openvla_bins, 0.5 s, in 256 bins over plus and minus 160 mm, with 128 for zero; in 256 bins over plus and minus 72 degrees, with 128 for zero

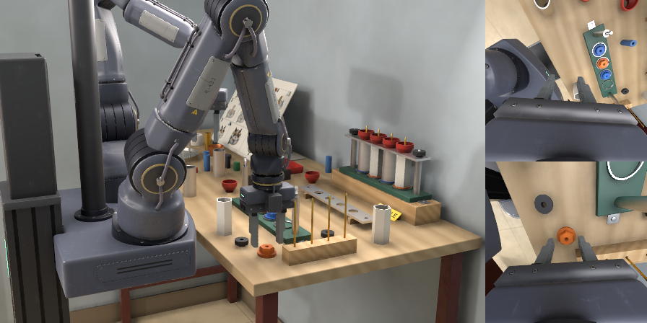R 53 170 1337, 0 97 26, 94 -9 33, 48. L -94 -63 1547, 0 96 27, 100 2 -9, 44. Base. Camera 549, 0 -97 -26

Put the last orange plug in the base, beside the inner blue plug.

128 138 132 128 129 128 1 128 128 128 128 128 128 102 128 128 128
